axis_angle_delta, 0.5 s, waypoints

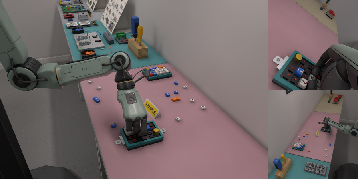R 574 -16 25, 2 -3 -100, 43 -90 3, 4, tips 22 39 129, 24 70 131, 8 54 76, -13 52 67. Base. Camera 647 -620 603, -12 83 -54, 99 14 0

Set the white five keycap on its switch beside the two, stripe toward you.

position: 0.0 0.0 0.1; gripper: 0.7; thumb: 0.0 -0.2 0.0; index: 0.0 0.1 0.0; middle: 0.0 -0.1 0.1; ring: 0.0 0.0 0.0
base: 0.0 0.0 0.0
